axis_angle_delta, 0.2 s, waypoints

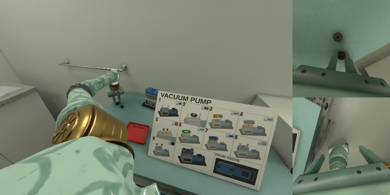R 448 -157 1024, 0 0 -100, 0 -100 0, 110. L 179 782 870, 0 1 -100, -100 -4 -1, 22. Base. Head 67 33. Camera 117 82 1353, 33 77 -55, 92 -39 0

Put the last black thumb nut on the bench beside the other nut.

right position: 0.0 0.0 0.0
left position: -0.1 0.1 -0.4; gripper: 1.8
base: 0.0 0.0 0.0
